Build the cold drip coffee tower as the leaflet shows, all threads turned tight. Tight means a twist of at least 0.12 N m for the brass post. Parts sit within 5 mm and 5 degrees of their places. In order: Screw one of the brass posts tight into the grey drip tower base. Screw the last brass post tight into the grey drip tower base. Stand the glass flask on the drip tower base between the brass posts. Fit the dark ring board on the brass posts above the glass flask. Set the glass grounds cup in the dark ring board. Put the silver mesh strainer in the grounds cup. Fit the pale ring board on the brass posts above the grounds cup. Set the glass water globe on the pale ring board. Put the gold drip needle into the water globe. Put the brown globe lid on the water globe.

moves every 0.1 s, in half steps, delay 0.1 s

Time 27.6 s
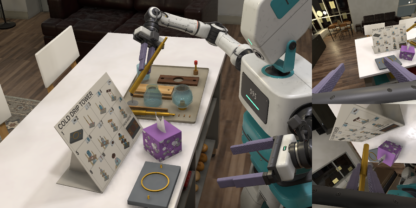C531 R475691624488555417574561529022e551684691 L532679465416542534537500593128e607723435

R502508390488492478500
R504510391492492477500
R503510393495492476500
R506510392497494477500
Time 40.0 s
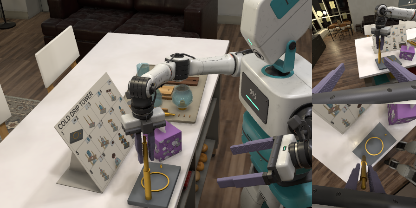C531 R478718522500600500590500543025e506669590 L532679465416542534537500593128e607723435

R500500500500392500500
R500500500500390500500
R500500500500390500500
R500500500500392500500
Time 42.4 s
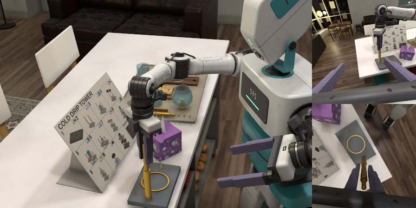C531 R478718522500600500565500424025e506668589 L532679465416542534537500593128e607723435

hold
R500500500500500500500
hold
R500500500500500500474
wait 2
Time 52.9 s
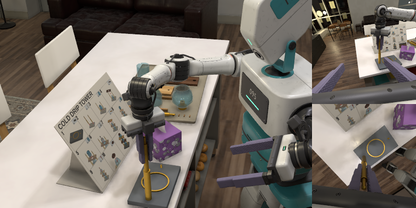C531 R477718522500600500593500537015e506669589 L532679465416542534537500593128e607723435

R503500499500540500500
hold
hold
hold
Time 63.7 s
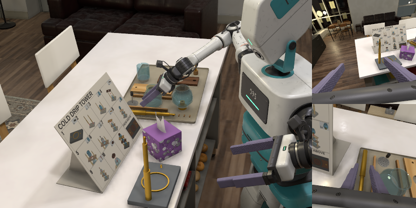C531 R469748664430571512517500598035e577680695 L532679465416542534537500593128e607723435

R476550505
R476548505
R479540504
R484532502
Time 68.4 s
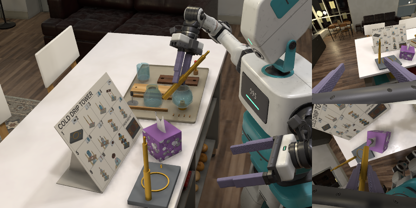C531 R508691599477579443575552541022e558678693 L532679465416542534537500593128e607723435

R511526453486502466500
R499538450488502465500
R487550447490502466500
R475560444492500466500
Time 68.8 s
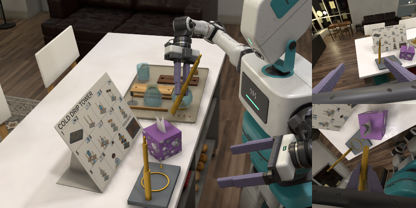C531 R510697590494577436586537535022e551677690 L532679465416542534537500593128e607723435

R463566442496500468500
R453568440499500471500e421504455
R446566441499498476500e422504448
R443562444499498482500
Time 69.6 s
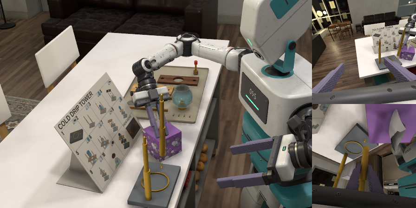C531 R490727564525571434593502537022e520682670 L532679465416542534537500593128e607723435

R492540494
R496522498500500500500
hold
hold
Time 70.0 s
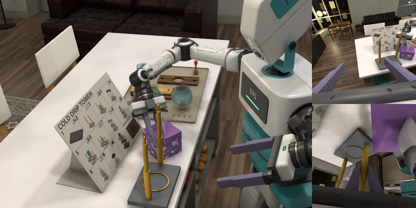C531 R489734563526571434593500537022e517685667 L532679465416542534537500593128e607723435

hold
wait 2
R502504501498500499500
R503512499
R501516498
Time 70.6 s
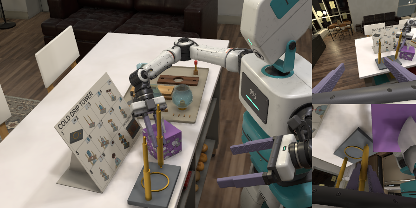C531 R489735563526571434593501537022e517686667 L532679465416542534537500593128e607723435

R500516500
hold
hold
R500504500500500500522
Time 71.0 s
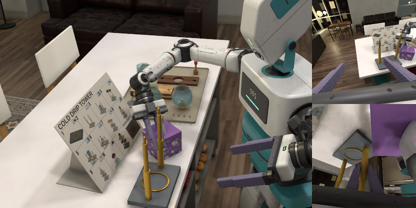C531 R489738563526570434593500537022e517687667 L532679465416542534537500593128e607723435

hold
hold
hold
hold
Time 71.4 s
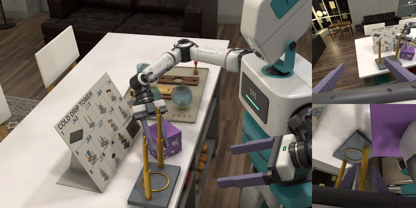C531 R489738563526570434593500537044e517687666 L532679465416542534537500593128e607723435

hold
R500496500
R500482500507500503500
R501466498515500506500
R502452496522500509500
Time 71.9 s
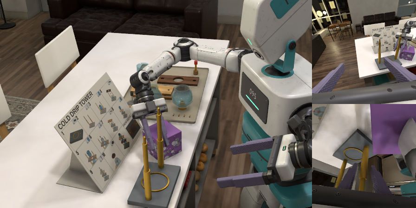C531 R489735563525573437593501537044e517686666 L532679465416542534537500593128e607723435

R503444497530500510500
R501446498534500512500
R500456500533500514500
R500466500533500514500
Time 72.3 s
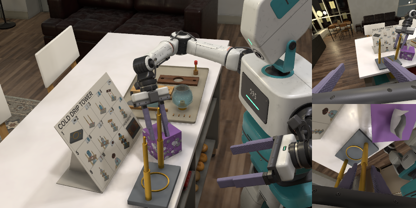C531 R489724562518587455593500537044e512675660 L532679465416542534537500593128e607723435

R499474502533500514500
R499482502534500512500
R498488504534500512500
R498492504531500513500
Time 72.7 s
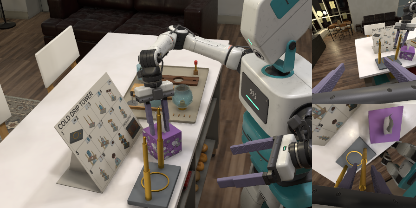C531 R489719562509597479593500537044e508664649 L532679465416542534537500593128e607723435

R498494504528500511500
R498498504522500509500
R499498502515492506486e499478471
R500500500507454503500
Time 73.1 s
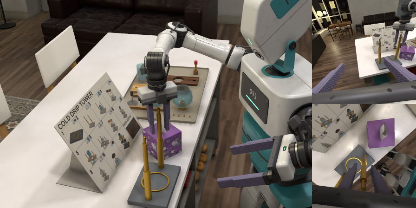C531 R489718563501600498593500538044e506657638 L532679465416542534537500593128e607723435

R500500500502414501500
R500502500500396500500
R500500500500394500500
R502500501500394500500
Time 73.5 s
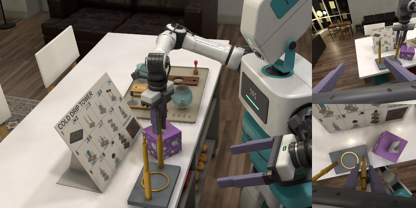C531 R489718563500600500552500586030e505658636 L532679465416542534537500593128e607723435

R500500500500394500500
R500500500500394500500
R500500500500394500500
R500502500500394500500e498508499
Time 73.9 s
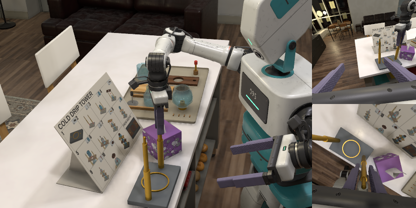C531 R489718563500600500474500596030e504662636 L532679465416542534537500593128e607723435

R500500500500394500500
R500500500500392500500
R500500500501392498500
R500500500500394500500
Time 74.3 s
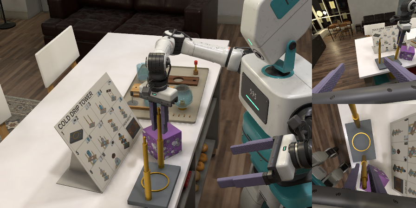C531 R489718563500600500412500547030e504664636 L532679465416542534537500593128e607723435

R500500500500394500500
R500500500500394500500
R500500500500394500500
R500500500500394500500e502492501
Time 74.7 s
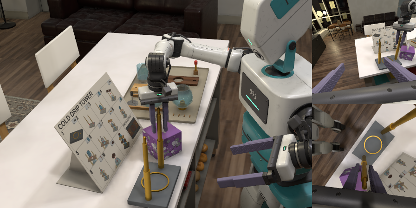C531 R489718563500600500402500478030e503667635 L532679465416542534537500593128e607723435

R500500500500392500500e504482502
R500500500500394500500
R500500500500394500500
R500500500500392500500
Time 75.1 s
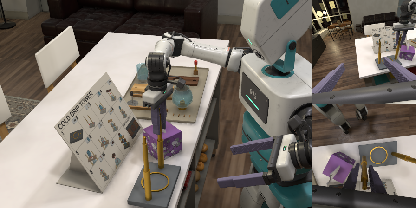C531 R489718563500600500458500409030e503666636 L532679465416542534537500593128e607723435

R500500500500392500500e501492498
R500500500502394501500e504482502
R500500500500394500500
R500500500500394500500
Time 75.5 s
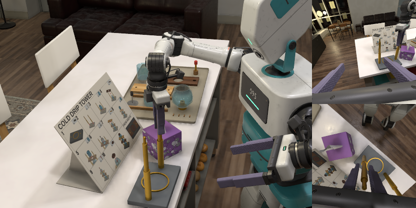C531 R489718563500600500537500407030e503666636 L532679465416542534537500593128e607723435

R500500500500402500500
R500500500500438500500
hold
hold
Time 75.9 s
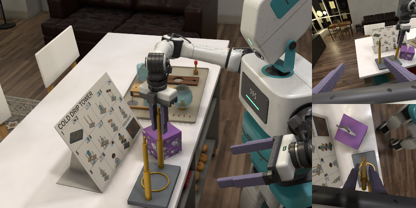C531 R489718563500600500582500443030e503668635 L532679465416542534537500593128e607723435

R500500500500500500500
hold
hold
hold
R500500500500500500470
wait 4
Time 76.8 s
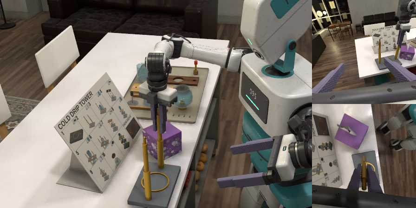C531 R489718563500600500582500443015e503668635 L532679465416542534537500593128e607723435

hold
R500500500500508500500
R500500500500546500500e503490503
R500500500500586500500
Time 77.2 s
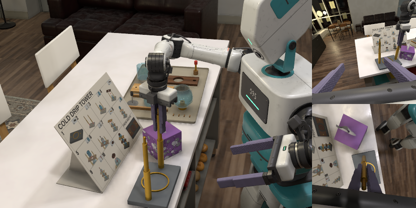C531 R489718563500600500578500437015e503668635 L532679465416542534537500593128e607723435

R500500500500604500500
R500500500500608500500
R499500502500608500500
R499500502500608500500e505482504
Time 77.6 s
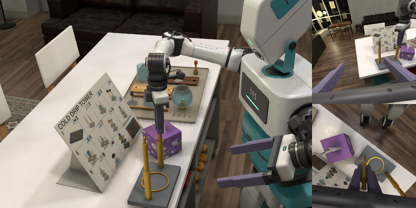C531 R489718563500600500511500401015e503666635 L532679465416542534537500593128e607723435

R499500502500608500500
R499500502500610500500
R501500503500610500500
R501500503500608500500
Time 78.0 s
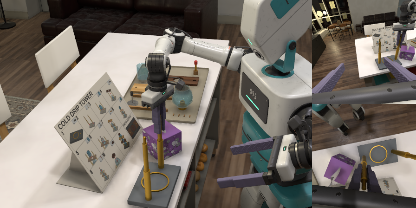C531 R489718563500600500434500425015e504662636 L532679465416542534537500593128e607723435

R501500503500608500500e506482502
R501500503500608500500
R501500503500608500500
R501500503500608500500
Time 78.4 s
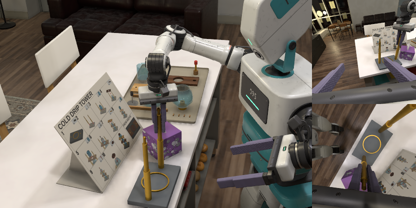C531 R489718563500600500400500497015e505659636 L532679465416542534537500593128e607723435

R501500503500608500500
R501500503500608500500e507480503
R503500503500608500500
R503500503500608500500
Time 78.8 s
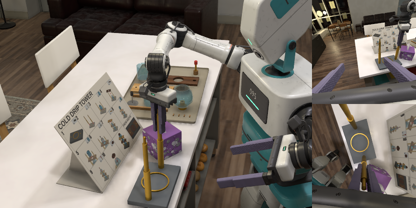C531 R489718563500600500430500572015e506656636 L532679465416542534537500593128e607723435

R503500503500608500500
R503500503500608500500e509478499
R504500502500608500500
R504500502500608500500
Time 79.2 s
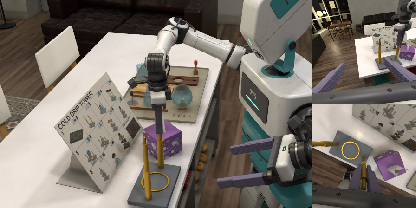C531 R488718563500600500505500600015e507652636 L532679465416542534537500593128e607723435

R504500502500608500500
R504500502500608500500
R502500501500608500500
R502500501500600500510e513474495
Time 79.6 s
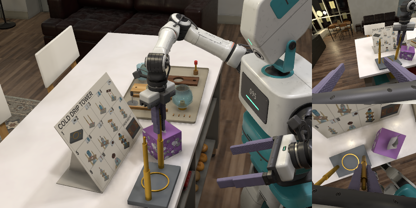C531 R489718563500600500577500564015e509648636 L532679465416542534537500593128e607723435

R502500501500562500500
hold
R502500501500502500500
R500500500500492500500
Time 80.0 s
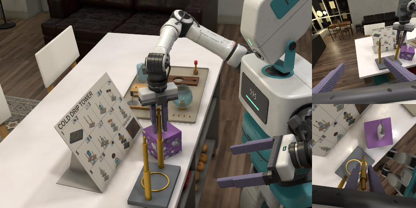C531 R489718563500600500595500531025e511645635 L532679465416542534537500593128e607723435

R500500500500454500500
R500500500500412500500
R500500500500394500500
R500500500500392500500
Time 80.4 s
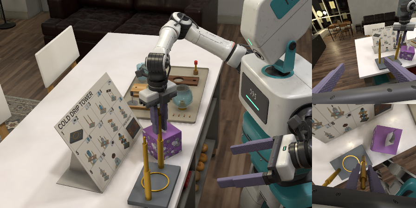C531 R489718563500600500572500569025e510647636 L532679465416542534537500593128e607723435

R500500500500392500500
R498500499500390500500
R500500500500390500500e493516501
R500500500500392500500
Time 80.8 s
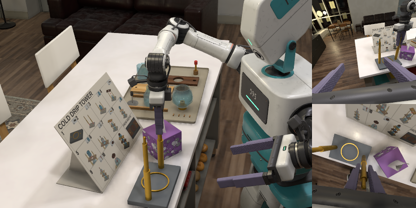C531 R489718563500600500498500600025e508652636 L532679465416542534537500593128e607723435

R500500500500392500500
R500500500500392500500
R500500500500390500500e497512503
R500502500500390500500
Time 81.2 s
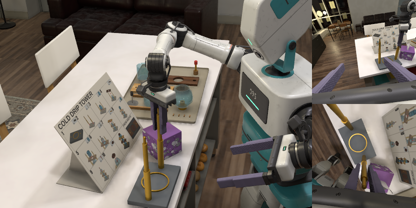C531 R489718563500600500425500566025e506656636 L532679465416542534537500593128e607723435

R500500500500392500500
R500500500500392500500
R500500500500390500500
R500500500500390500500e496510498
